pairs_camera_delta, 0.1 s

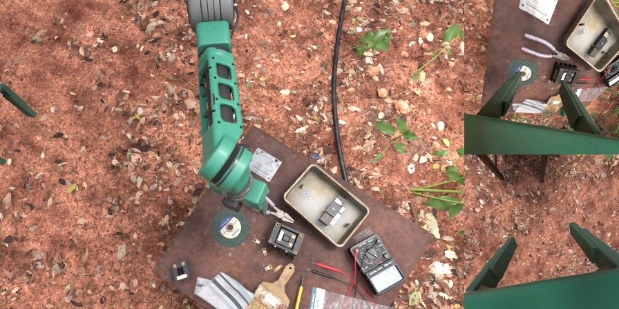R -446 -40 699, 21 49 85, -29 86 -42, 104. L 38 116 807, 20 41 89, 88 32 -35, 71. Base. Camera 943, 0 -32 -95

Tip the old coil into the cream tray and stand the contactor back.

R: position x=+0 y=+0 z=+0 | L: position x=+11 y=+8 z=+7 rotation rx=+2.6 ry=+11.6 rz=+9.2 | base forward=+0 left=+0 turn_left=+0.0
